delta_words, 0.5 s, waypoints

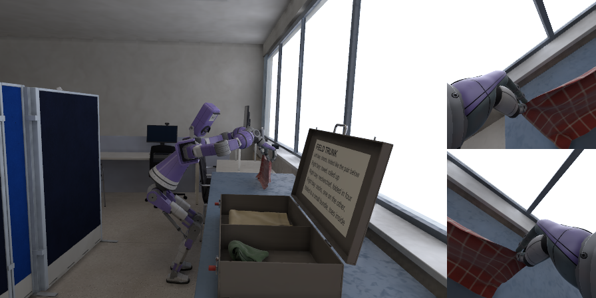R 348 334 2083, 14 99 0, 99 -14 1, 0, tips 15 43 123, 21 55 126, 4 54 124, -13 50 122. L 343 334 2424, 13 99 0, -99 13 -1, 0, tips 15 -42 123, 22 -54 126, 4 -53 124, -13 -49 122. Base. Camera 543, 0 12 99, 100 -3 0

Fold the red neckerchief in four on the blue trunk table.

R right 1 up 4 near 3 tipaway 0t501510496i499491497m500499500r500500500 L right 3 up 3 near 4 tipaway 0 open 1t501490497i499509497m500502499r500500500 B500500500
